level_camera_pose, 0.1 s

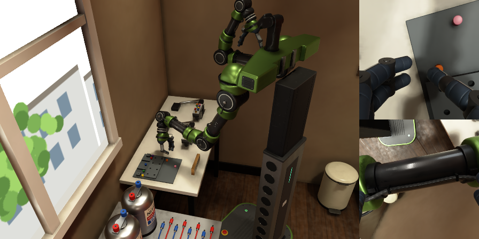R 372 710 1704, 0 100 0, -71 0 71, 126, tips 0 -75 146, 12 74 147, -12 74 147. L -137 1331 1540, 28 96 -3, -56 14 -82, 18, tips 0 18 145, 12 -17 146, -12 -17 147. Base. Camera 2261, -3 58 82, 100 5 0
R593677676500600500429500571126t500500500i500500500m500500500 L466833635528596497444514418018t500500500i500500500m500500500 B500500500

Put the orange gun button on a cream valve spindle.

L462839630533595500457515411017
